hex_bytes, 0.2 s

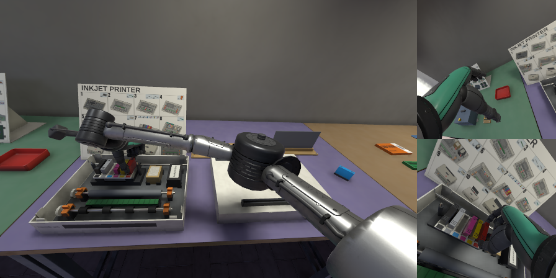R -241 360 368, -1 100 0, -3 0 100, 28, tips 14 17 124, 16 75 125, 6 45 64, -10 43 56, -22 41 51. L -519 63 204, -12 94 32, 32 34 -89, 96, tips 15 12 123, 21 -106 124, 4 -106 125, -13 -107 122, -28 -104 102. Base. Camera 438, 3 56 83, 100 -6 0

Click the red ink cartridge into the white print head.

7FC80786282F7F6800DC78008008008008008008008007F1800800800800800800800800800800800800000800800800800800800800800800800800800800800800800800800
